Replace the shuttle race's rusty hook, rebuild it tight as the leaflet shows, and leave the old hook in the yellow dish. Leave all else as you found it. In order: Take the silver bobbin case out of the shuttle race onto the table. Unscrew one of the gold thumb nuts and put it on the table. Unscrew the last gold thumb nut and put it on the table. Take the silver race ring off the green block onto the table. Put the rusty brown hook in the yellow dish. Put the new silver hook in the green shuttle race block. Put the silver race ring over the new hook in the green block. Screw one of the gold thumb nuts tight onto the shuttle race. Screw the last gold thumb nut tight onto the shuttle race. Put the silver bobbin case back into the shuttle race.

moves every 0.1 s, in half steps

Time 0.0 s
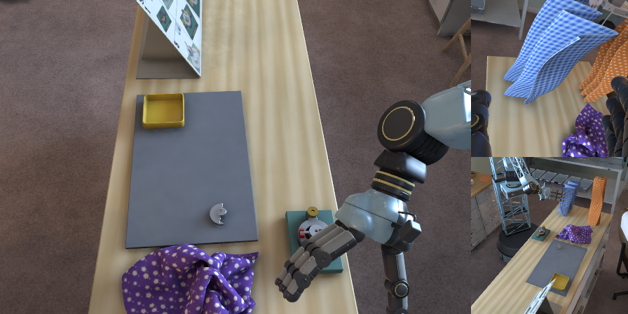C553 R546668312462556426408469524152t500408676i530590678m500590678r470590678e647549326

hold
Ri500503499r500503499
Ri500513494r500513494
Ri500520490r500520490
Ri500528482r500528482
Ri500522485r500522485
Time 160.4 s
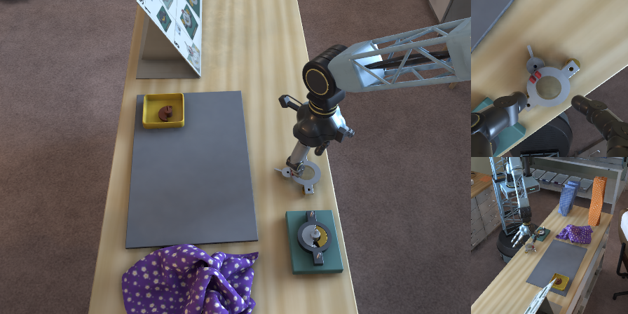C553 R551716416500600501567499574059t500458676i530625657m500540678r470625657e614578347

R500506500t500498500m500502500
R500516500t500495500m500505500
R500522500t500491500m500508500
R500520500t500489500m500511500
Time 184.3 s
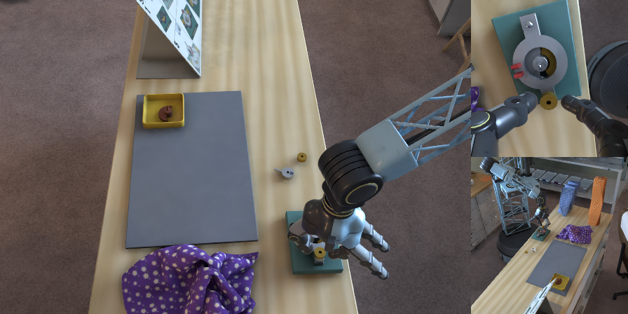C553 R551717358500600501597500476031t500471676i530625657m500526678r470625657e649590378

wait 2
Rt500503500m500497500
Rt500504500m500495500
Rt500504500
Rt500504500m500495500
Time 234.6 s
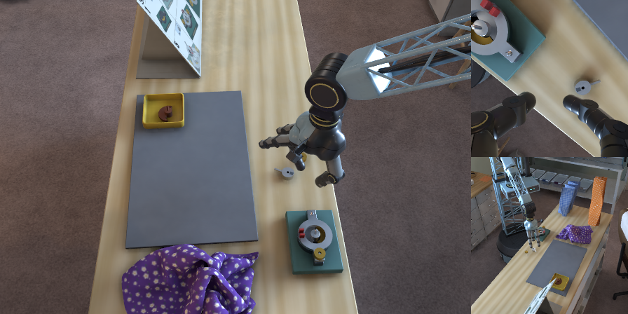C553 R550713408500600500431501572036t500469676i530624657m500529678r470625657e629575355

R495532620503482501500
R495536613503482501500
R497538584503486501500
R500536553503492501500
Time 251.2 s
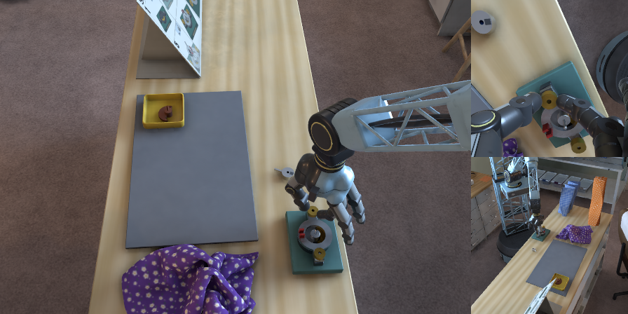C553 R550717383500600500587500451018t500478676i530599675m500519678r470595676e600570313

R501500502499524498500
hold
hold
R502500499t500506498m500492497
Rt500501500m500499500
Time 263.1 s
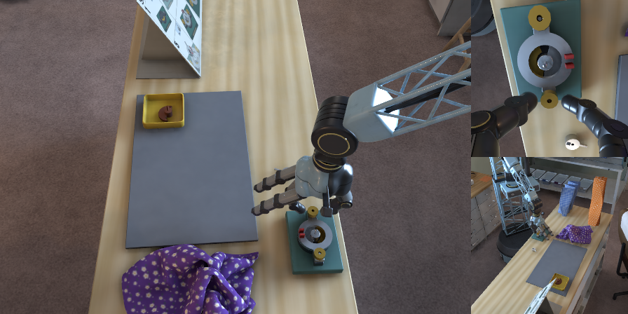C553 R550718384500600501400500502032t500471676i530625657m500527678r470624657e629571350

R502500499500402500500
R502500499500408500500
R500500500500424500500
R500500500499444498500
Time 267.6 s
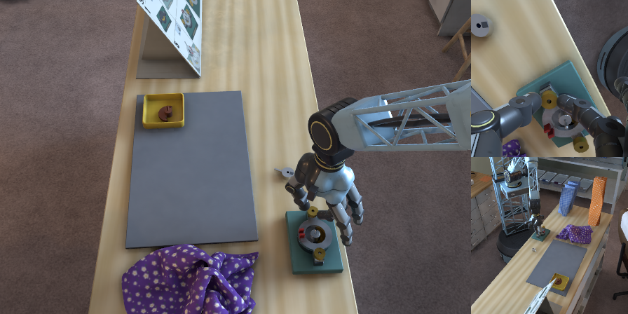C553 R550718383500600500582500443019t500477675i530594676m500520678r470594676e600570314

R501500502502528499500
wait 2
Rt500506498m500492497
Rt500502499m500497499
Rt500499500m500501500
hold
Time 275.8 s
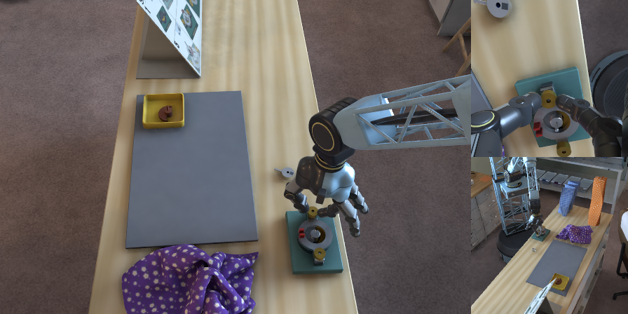C553 R550717383500600500593500464017t500477675i530607671m500518678r470595676e602569316

R499502503502564499500
R501500502500538500500
R501502502500514500500
R501502502
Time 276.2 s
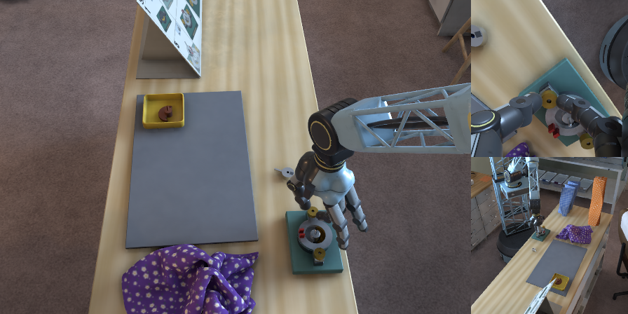C553 R550718383500600500577500436017t500478675i530607671m500519678r470595676e599571312

hold
Rt500506498
Rt500503499m500495498
Rt500499500m500500501
Rm500501500
Rt500499500
Rt500499500m500501499
Rt500498500m500502500
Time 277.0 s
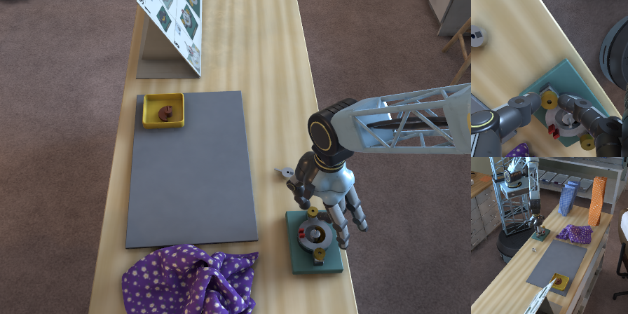C553 R550718383500600500577500437022t500477675i530607671m500521678r470595676e599571312

Rt500494500i500503498m500506500r500505497
Rt500493500i500508495r500515492
Rt500495501i500507495r500517491
Rt500499501i500511491m500501500r500521487
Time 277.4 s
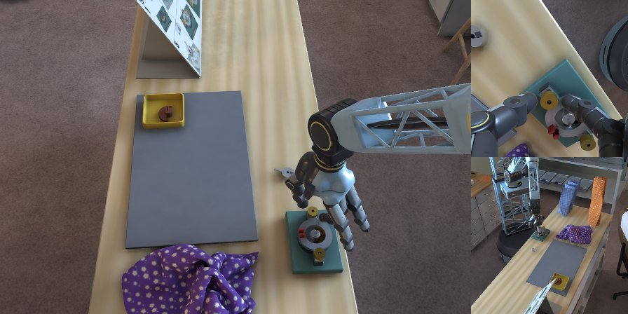C553 R550718383500600500578500437033t500471676i530612667m500527678r470610668e599571312

R500500500500484500500i500508494r500515490
R500500500500462500500t500501500r500511491
R501498502500436500500i500506495
R500498500500414500500i500505496r500504496e530488536
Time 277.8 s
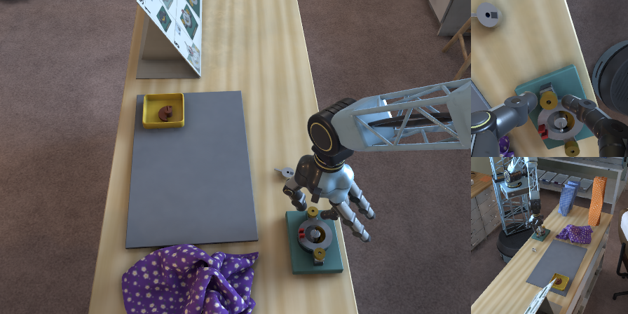C553 R550718383500600500592500461032t500471676i530618663m500527678r470621661e601570315

R500500500500402500500i500505496
R500500500500400500500i500505496
R500500500500400500500i500505496
R500498500500400500500
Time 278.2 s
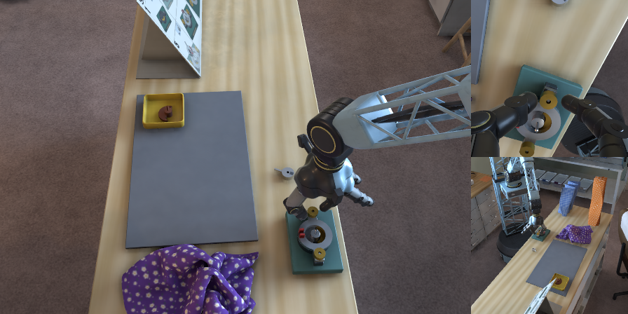C553 R550718383501600501590499543032t500472676i530623658m500527678r470620661e608568323

R500498500498400501500
R500500500498400501500i500502498
R500500500500400500500e534498543
R500500500500400500500
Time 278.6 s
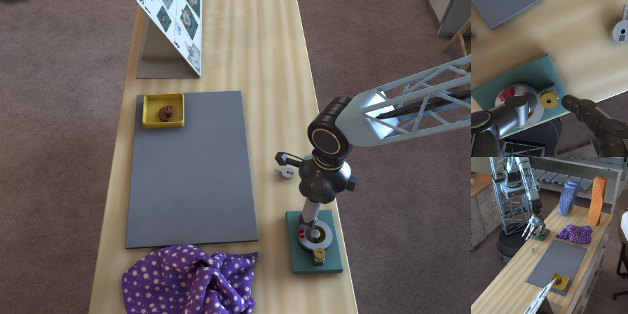C553 R550718383501600501534499594032t500472676i530623659m500527678r470620661e614567331

R501500502500400500500
R500500500498400501500i500503497
R500500500498400501500
R500500500500400500500
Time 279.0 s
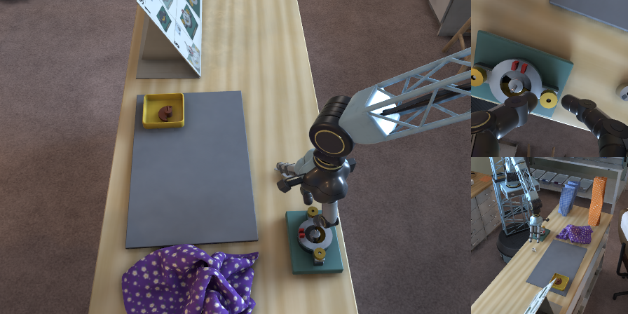C553 R550718384500600501459499591032t500472676i530623659m500527678r470620661e621568339

R500500500500400500500
R500498500500402500500
R503500501500404500500
R502500499499406498500e531514542
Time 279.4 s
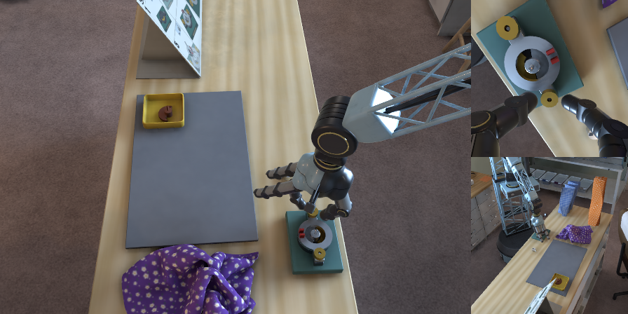C553 R550718384500600501412499547032t500472676i530622659m500527678r470620661e627569346

R499500498499406498500
R501500502500404500500
R500500500498404501500
R500500500500414500500
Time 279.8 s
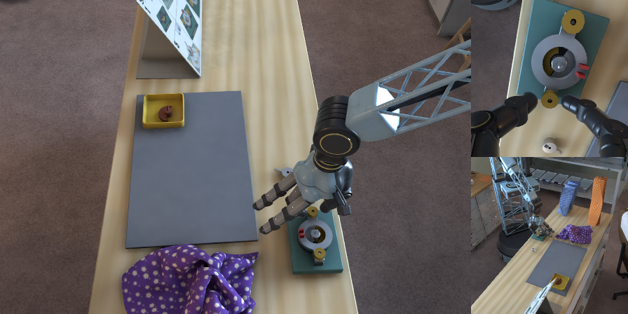C553 R550718384500600501405500468032t500472676i530622659m500527678r470620661e633573355

R500500500500430500500
R501500497500454500500
R500500500500480500500
hold
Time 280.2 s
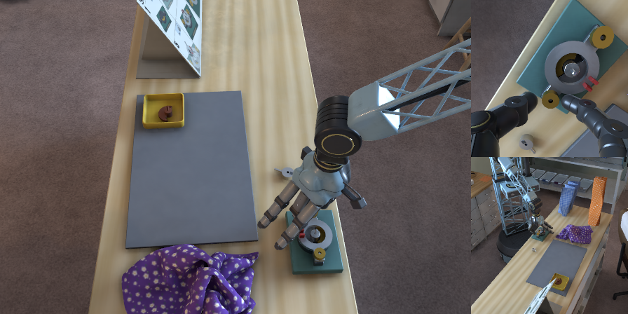C553 R550718384500600501418501442032t500472676i530622659m500527678r470620661e636575359

hold
R500500500
Rt500503500i500502498m500496500
Rt500505500m500494500
Rt500505500
Rt500505500i500503497m500494500
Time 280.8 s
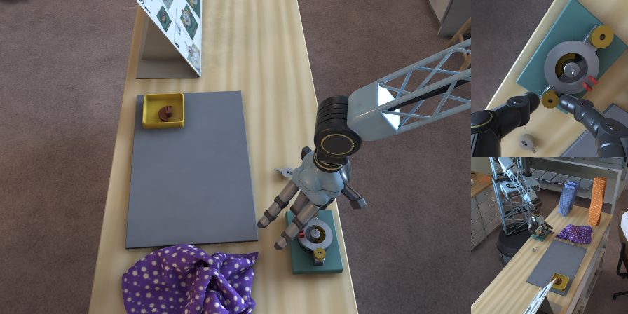C553 R550718384500600501418501443024t500475676i530621660m500523679r470620661e636575359

Rt500505500m500499499
Rt500505500
Rt500502499m500495498r500504496
Rt500506497i500501499m500485495r500502498
Rt500510496i500497503m500479493r500497502
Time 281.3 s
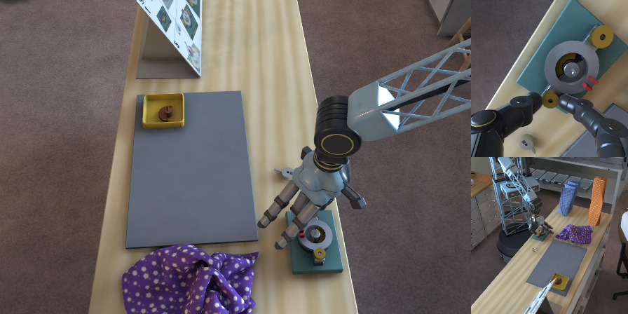C553 R550718384500600501418501443020t500479676i530621661m500522678r470620661e636575359

Ri500493505r500494505
Ri500492506m500482494r500493505
Rt500511496i500492506m500480493r500495503
Rt500513495i500492505m500478491r500496503
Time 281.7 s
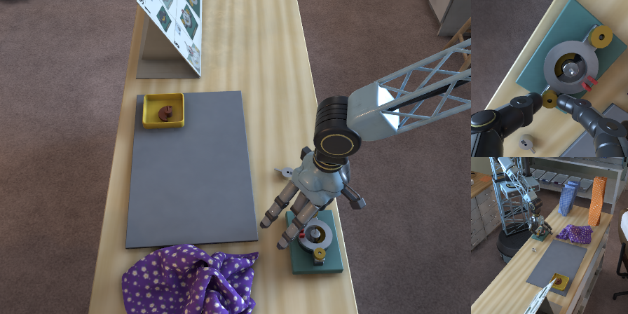C553 R550718383500600501418501443018t500479675i530613666m500520678r470612668e636575359

Ri500492505m500477491r500494504
R500500500500508500500t500514494i500495503m500476490r500493504
R500500500500528500500i500494503r500497502
R500500500500552500500i500494503r500498501
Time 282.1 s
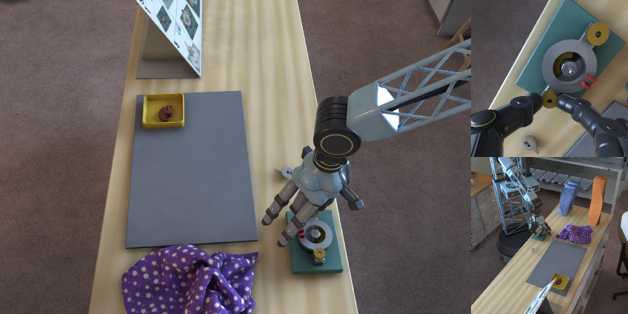C553 R550718383500600501413501451017t500479675i530605672m500520678r470604672e635574358

R501500502500578500500r500497501e482488476
R501500502500592500500i500495502r500498501
R501500502500596500500i500495502r500497501
R500500500500598500500i500495502r500496502
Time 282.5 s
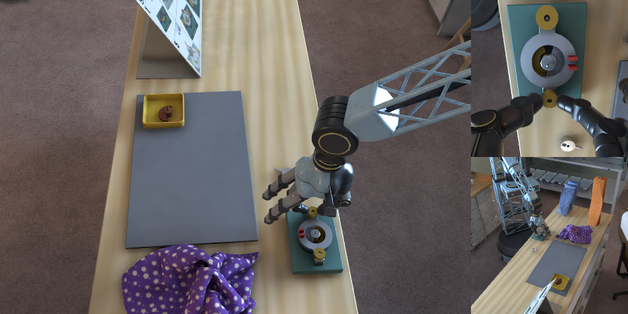C553 R550718383500600501401500513017t500479675i530598675m500519678r470603673e630571351

R500502500500598500500
R501500502500596500500r500496502
R501500502500596500500e477492467
R501502502500596500500
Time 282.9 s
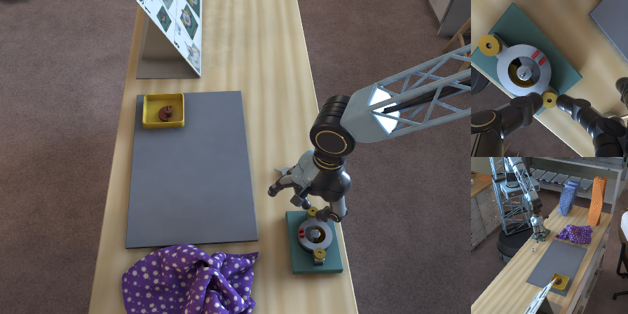C553 R550718383500600500436500577017t500479675i530595676m500519678r470598675e624569343

R501502502500596500500r500498501
R500502500502596499500
R500502500502596499500
R501502502500596500500
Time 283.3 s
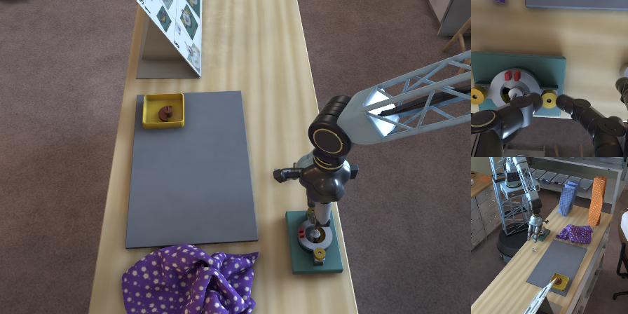C553 R550718383500600500495500600017t500479675i530595676m500519678r470596676e617568335

R503502501500598500500e476498470
R503502501502598499500
R500502500502596499500
R500502500502596499500
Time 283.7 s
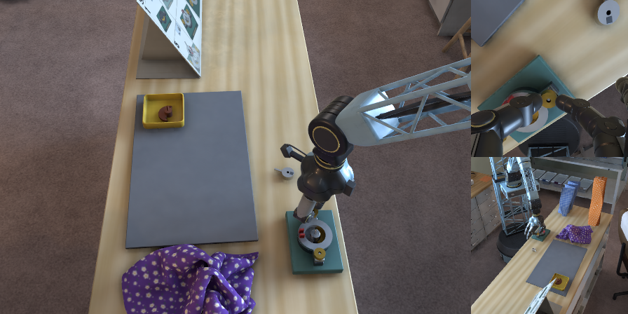C553 R550718383500600500571500571016t500479675i530595676m500518678r470596676e612567328

R500502500500596500500
R500502500500596500500
R500502500502596499500e472508467
R500502500501598497500
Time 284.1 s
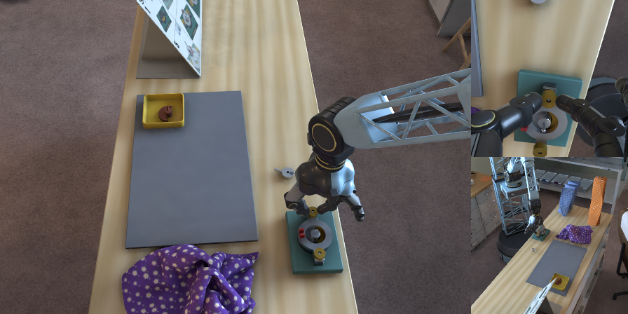C553 R550718383500600500600500505016t500479675i530595676m500518678r470596676e606568320

R501504502500598500500
R500504500500588500500
R500504500499568498500
R498506497499544498500t500511496m500480492r500499500
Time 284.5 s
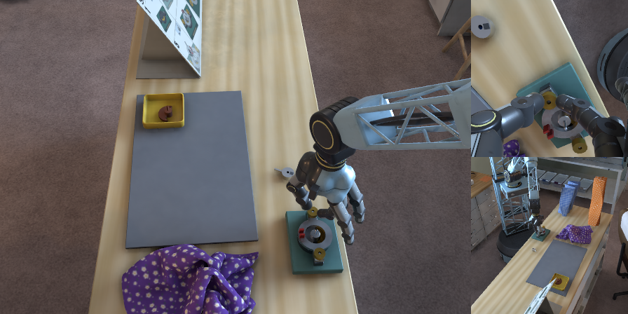C553 R551717384500600500583500444014t500482674i530595676m500519678r470596676e601570314

R498506497500520500500t500505499i500502499m500486495r500501499
Rt500500501i500507497m500491497r500506497
Rt500499501i500511494m500493498r500511494
R498506497499498498500i500513493r500513493
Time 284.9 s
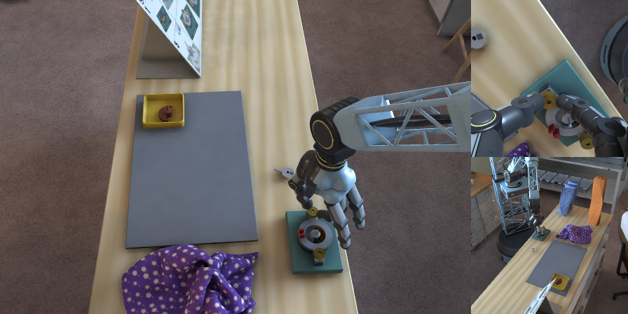C553 R551717383499600501577501436014t500481674i530601673m500519678r470601674e600570312

Rt500501500i500511494r500511493
Ri500508495r500508495
Rt500501500i500501499m500496499r500501499
Rt500500501i500495503m500499500r500495503
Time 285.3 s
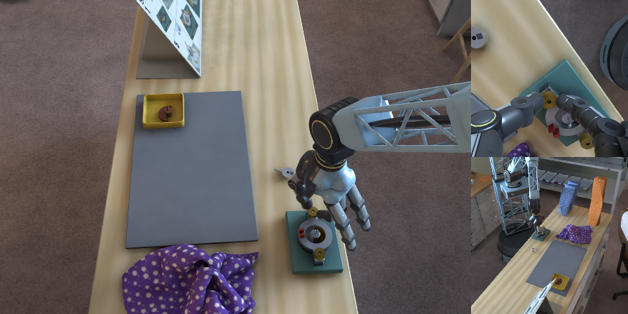C553 R551717383500600501577500436015t500481674i530611667m500519678r470611667e600570312

Rt500499500i500494503m500501500
hold
Rt500498500i500498501m500501500
Rt500497500
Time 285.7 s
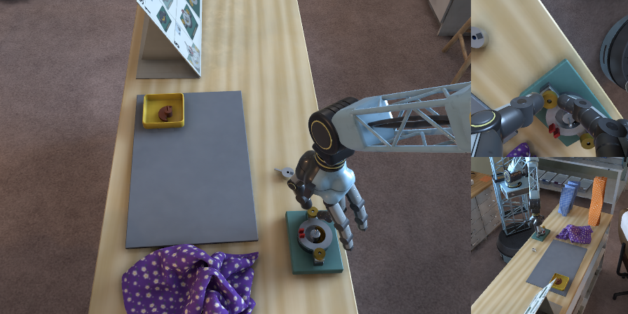C553 R550717383500600501577500436017t500480674i530605670m500521678r470606670e600571312

Rt500494501m500504500
Rt500491501i500509495m500507499r500509494
Rt500490501i500512492r500513492
Rt500493501i500513490m500503500r500513491
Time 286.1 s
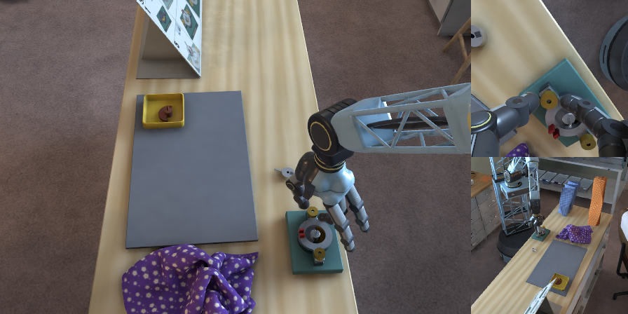C553 R550718383500600500577500437030t500473675i530613667m500526678r470613666e599571312

Rt500498501i500511492r500510492
Ri500508494r500505495
R500500500500490500500i500505496r500509492
R500500500500466500500t500501500
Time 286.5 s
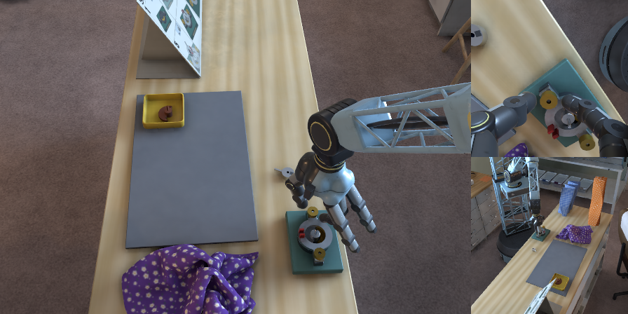C553 R550718383500600500579500439033t500470676i530624657m500527678r470619662e600571313

R500500500500448500500
R500498500500442500500r500504496
R500498500500454500500i500503497r500502498
R500500500500478500500i500503497
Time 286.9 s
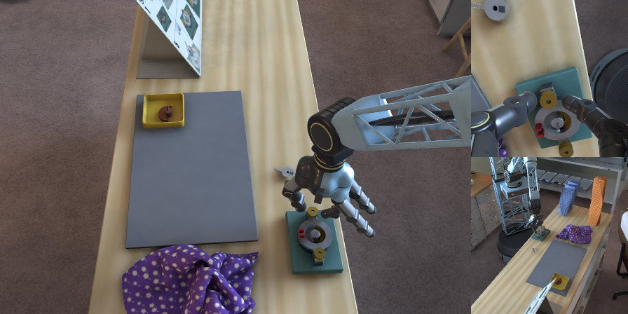C553 R550718383500600500596500473033t500471676i530620661m500527678r470623658e603569316

hold
R500500500500500500500i500503497
Ri500503497
Rt500503500i500506494m500497500r500502498
Rt500505500m500495500
